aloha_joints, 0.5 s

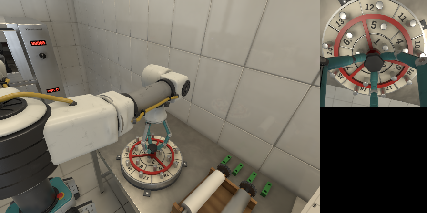R joints 79 98 -81 100 -89 87 -62, 362 -545 84, 0 0 -100, -43 -90 0, 31, tips 0 -21 199, 20 10 199, -19 12 199. Torso joints 370. Base. Camera 6 -819 543, 70 50 -51, 61 -79 7
[1.384, 1.714, -1.409, 1.753, -1.556, 1.512, -1.090, 0.18, 0.000, -0.021, 0.199, 0.020, 0.010, 0.199, -0.019, 0.012, 0.199, 0.370, 0.000, 0.000, 0.000]

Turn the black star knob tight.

[1.400, 1.716, -1.422, 1.758, -1.560, 1.513, 0.170, 0.09, 0.000, -0.008, 0.196, 0.002, 0.004, 0.193, -0.002, -0.001, 0.192, 0.369, 0.000, 0.000, 0.000]
